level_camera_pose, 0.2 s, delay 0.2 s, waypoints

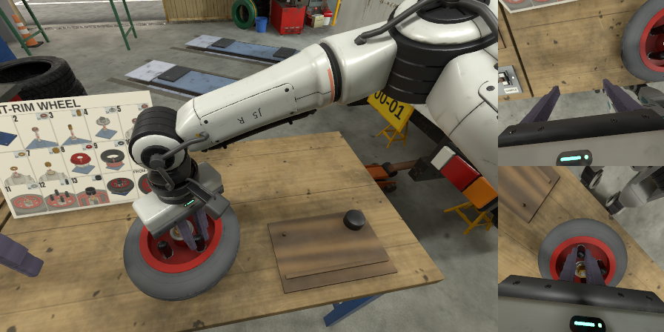R -106 428 206, 0 100 0, -73 0 -68, 18. L -398 362 116, 0 100 0, 98 0 17, 104. Base. Camera 1364, 0 72 69, 100 0 0
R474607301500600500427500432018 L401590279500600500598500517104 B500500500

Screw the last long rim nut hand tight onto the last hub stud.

R474607301501600500401501514008 L400590279500600500599500517104
